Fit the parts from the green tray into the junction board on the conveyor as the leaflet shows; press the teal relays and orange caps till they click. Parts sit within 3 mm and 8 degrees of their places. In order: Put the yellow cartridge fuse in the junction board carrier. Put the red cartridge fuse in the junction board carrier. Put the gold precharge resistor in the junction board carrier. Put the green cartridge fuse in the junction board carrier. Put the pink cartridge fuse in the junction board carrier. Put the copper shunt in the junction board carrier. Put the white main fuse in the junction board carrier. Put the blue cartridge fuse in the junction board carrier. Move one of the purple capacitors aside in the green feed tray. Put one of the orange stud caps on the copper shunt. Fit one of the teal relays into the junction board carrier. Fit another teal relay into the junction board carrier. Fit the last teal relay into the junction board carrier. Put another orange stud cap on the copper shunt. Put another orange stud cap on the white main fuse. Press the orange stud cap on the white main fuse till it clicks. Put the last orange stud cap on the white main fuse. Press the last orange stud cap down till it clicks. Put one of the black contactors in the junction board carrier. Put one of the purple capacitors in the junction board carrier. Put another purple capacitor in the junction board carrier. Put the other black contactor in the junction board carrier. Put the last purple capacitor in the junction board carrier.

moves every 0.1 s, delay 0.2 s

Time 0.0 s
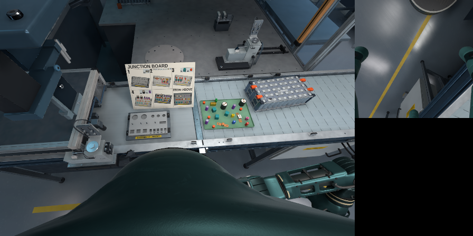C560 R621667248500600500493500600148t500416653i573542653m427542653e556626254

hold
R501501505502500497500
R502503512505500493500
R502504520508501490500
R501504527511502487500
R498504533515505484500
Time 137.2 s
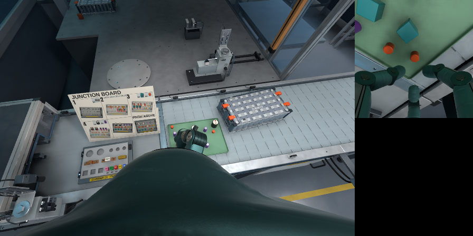C560 R506695309489598486538491408031t500476652i521512652m480512653e498648239

R502490501511483493500t500502500i497498499m503498499
R501498500507489495500t500507497i491495496m509495496
R501506500t500501500i499499500m501499500
R500506500500499500500t500505499i494497498m506497498
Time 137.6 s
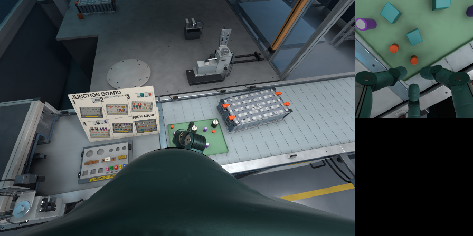C560 R508691310500600499556499417020t500481651i515509650m485509651e497648235

R500502500t500496502i506503503m494504503
hold
hold
hold
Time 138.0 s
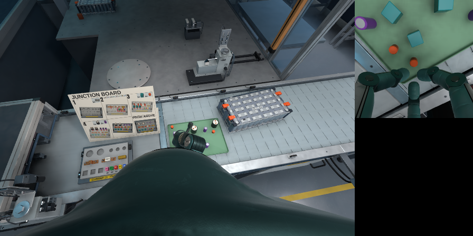C560 R508692310500600499557499418021t500480652i516509651m485509651e497648234

hold
hold
R500511500
R500522500
R500527500501500500500
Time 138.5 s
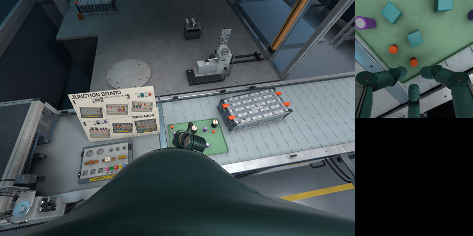C560 R508694310500600499557499418025t500479652i518510652m482510652e497648234

R500527500
R500522499
R500515500
R500507500
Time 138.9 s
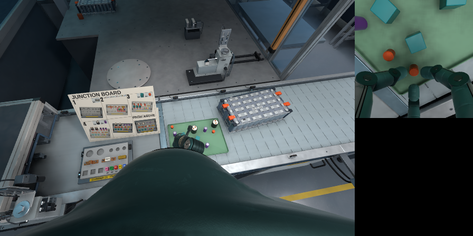C560 R508704310500600500557500418025t500479652i518510652m482510652e496647233

R500502500
hold
hold
Rt500504500i496498500m504498500
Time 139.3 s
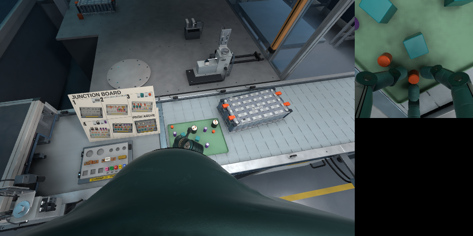C560 R508707310500600500557500418025t500479652i518510652m482510652e496647233

hold
Rt500504500i496498500m504498500
Rt500504500i496498500m504498500
Rt500504500i496498500m504498500
Rt500499500i499500500m501500500
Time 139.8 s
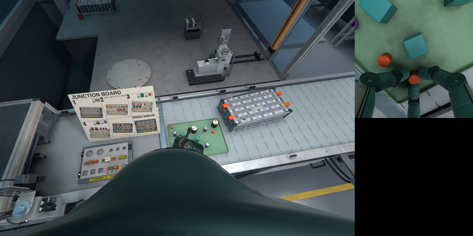C560 R508707310500600500557500418016t500484652i514508653m486508653e496647233

Rt500503498i495497497m506497497
Rt500508496i490494494m511494494
Rt500511495i487492492m514492492
Rm513493492
R500495500
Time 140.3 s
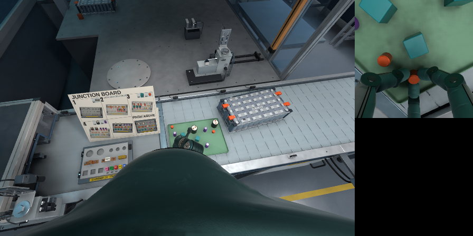C560 R508707310500600500557500418012t500485652i513507652m488507652e496647233

R500487500m512493493
R498479500500499500500
R494473499500498500500
R484473498500496500500
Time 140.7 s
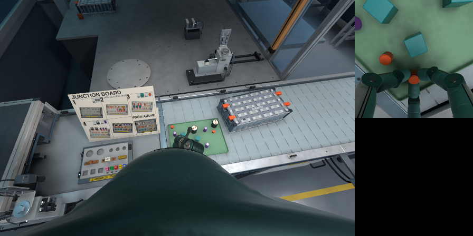C560 R507702310500600500557500418012t500485652i513507652m488507652e496647232

R470479496499493500500
R457487495499489500500
R447494493500486501500
R441499492500485501500
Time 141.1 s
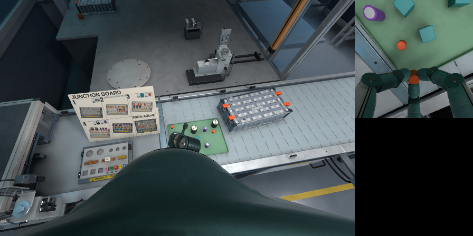C560 R498693309501600500563500423012t500485652i513507652m488507652e498647231

R439501492500485501500
R439500493500485501500
R439500493500485501500
R439500493500484501500
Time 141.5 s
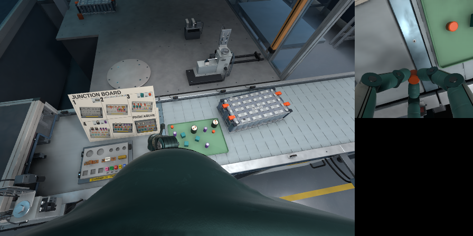C560 R473692305501600500579499439012t500485652i513507652m488507652e503647233

R438501492500484501500
R438500492499484501500
R438500492499484501500
R438500492500485502500
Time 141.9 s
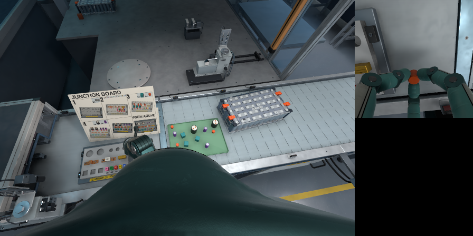C560 R446692302501600500591499459012t500485652i512507652m488507652e499648244

R438500492500485502500
R438500493499484501500i489492493m511493493
R440500493499485501500i489492493m511493493
R443499494500486501500i489492493m511493493
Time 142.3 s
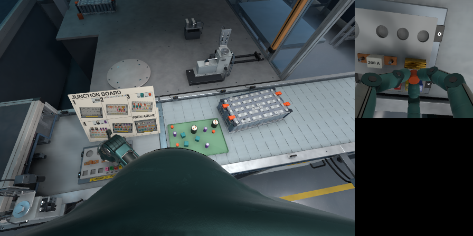C560 R420692298501600500598499481012t500485652i512507652m488507652e485646255

R448499495500487501500i489492494m511493493
R454500495500488501500i489492494m511493493
R460500496500490501500i489492494m511493494
R466500496500491501500i489492494m511493494
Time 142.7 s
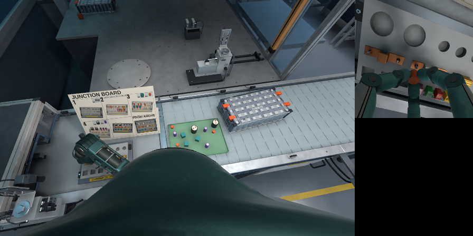C560 R396692295501600500600499502012t500485652i512507651m488507651e468640262

R471501497500492501500i489492494m511493494
R479504498500495501500i489492493m511493493
R487506499500497501500i489492493m511492493
R495506499i489492493
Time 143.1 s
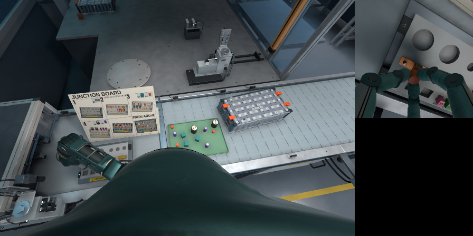C560 R382693294501600500599499515012t500485652i512507652m488507652e457633266

R498503500i489492494m511493494
Rt500510495i489492494m511493494
Ri489492494m511492494
Ri489492493
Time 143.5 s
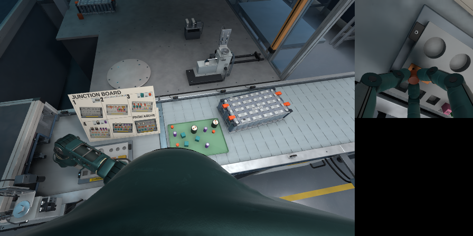C560 R379695294500600500599500516012t500485652i512507652m488507652e455632266

R501501500i489491493m511492493
R500502501i489491493m511492493
R500503501i489492493m511492493
R500502501i489492494m511492494
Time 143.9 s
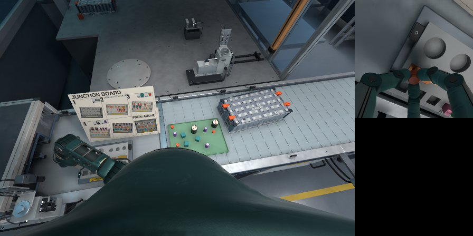C560 R380695294500600500599500516012t500485651i512507652m488507652e455632266

R501502500i489491494m511492494
R501502500i489491494m511492494
R501503499i489491493m511492493
R500503500i489491493m511492493
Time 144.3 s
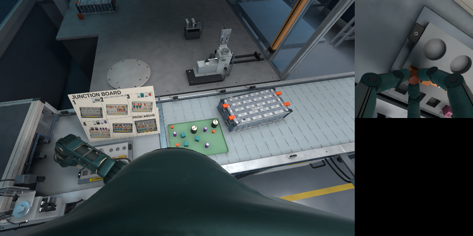C560 R380696294500600500599500516012t500485651i513507652m488507652e455632266

R500504500i489491493m511492493
R500504501i489491493m511492493
R500504500i489491493m511492493
Ri489491493m511492493
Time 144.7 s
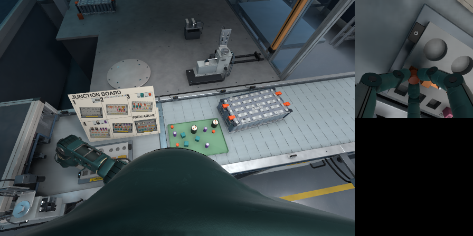C560 R380698294500600500599500516012t500485652i512507652m488507652e455632267

Ri489491493m511492493
Ri489491493m511492493
Ri489491493m511492493
R500501500t500515492i483488488m517489489
R500503500t500518490i479485485m521486485
R500505500i479485485m522486485
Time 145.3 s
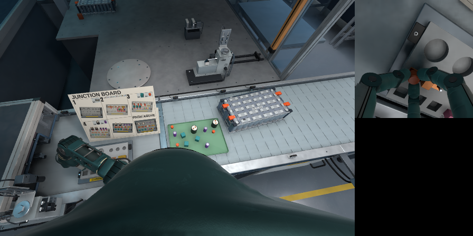C560 R380699294500600500599500516012t500485651i512507652m488507652e455632267

R500506500t500518490i479485485m521486485
R501506500i479485485m521486486
R501507500i479485484m521486485
R500507500i479485485m521486486
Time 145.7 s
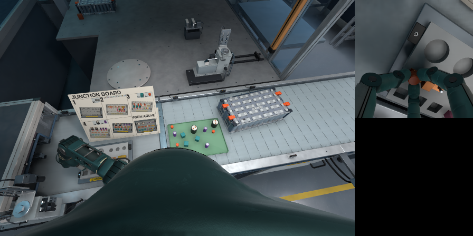C560 R379700294500600500599500516011t500486651i512507651m489507651e454632267

Ri479485485m521486486
R500505500i479485485m521486486
R500503500i479485485m521486486
R500500500i479485485m521486486
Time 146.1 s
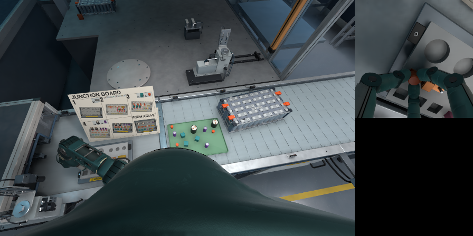C560 R379700294500600500599500516011t500486651i512507651m489507651e454631267

R500496500i479485485m521486486
R500495500i479485485m521487486
R500495500i479485485m521487486
Ri479485484m521486485
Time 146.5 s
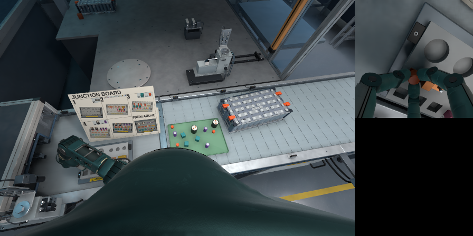C560 R380699293501600500599499516011t500486651i512507651m489507651e456632266

Ri478485484m521487485
Ri478484484m521487486
Rt500510495i489492493m511493494
Rt500499500i499500500m501500500
Ri501500500m499500500
Rt500499499i501501499m499500499
R501499500500499500500t500498500i501501499m499500499
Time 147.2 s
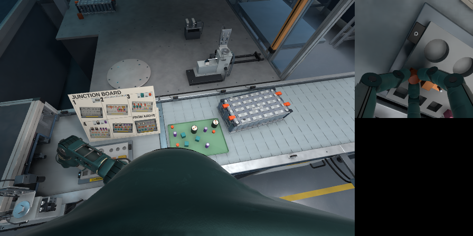C560 R380699294500600500599500516014t500484652i514508653m487507652e455632266

Rt500497500i502501499m499501499
R501501500t500491501i507504500m492505500
R501500500
R502496500500501500500i506503501
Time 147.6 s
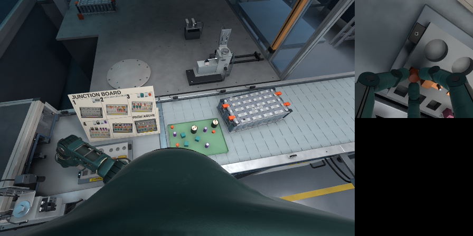C560 R379698294500600500599500517022t500480652i517510652m484509652e455632267

R504489500500502500500m497502501
R512487502500505500500
R523489505500510500500
R533493507500513500500
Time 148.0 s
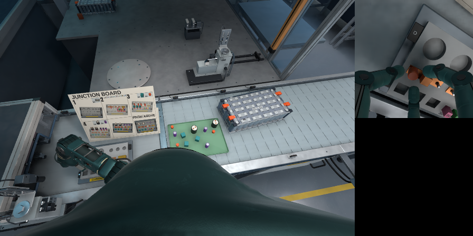C560 R381695294500600500599500515034t500474652i522513652m478513652e458634266

R541497509500515500500
R548500510500518499500
R554500511500520499500
R557500512500520499500
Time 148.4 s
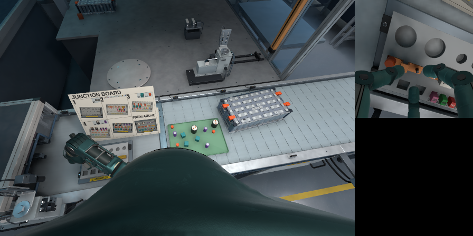C560 R396692297499600500600501494035t500474652i522513652m477513653e472642261

R559501513500520499500
R560501513500520499500
R560501513500520499500
R559501513500520499500
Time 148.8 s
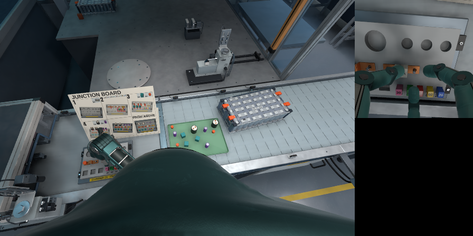C560 R424692303499600500592501461035t500474652i522513652m477513653e489647253

R560501513500520499500
R560501513500520499500
R560501514500520499500
R560501514500521499500
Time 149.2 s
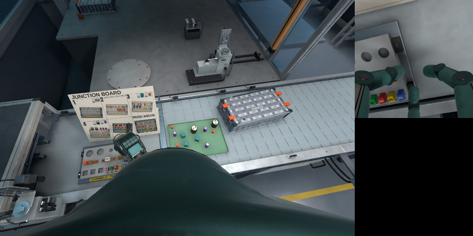C560 R450692309499600500576501435035t500474652i522513652m477513653e500648243

R560501514500521499500
R559501513501521499500
R559500513501522498500
R555501513500521498500
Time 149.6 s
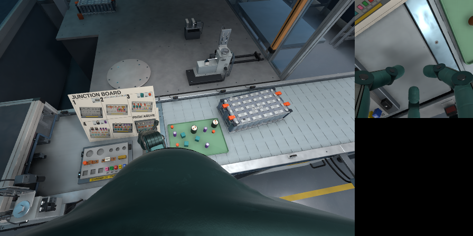C560 R473692313498600499555500417035t500474652i522513652m477513653e502648236

R551501512500520499500
R545501511500519499500
R540501510500517499500
R535501509500515499500
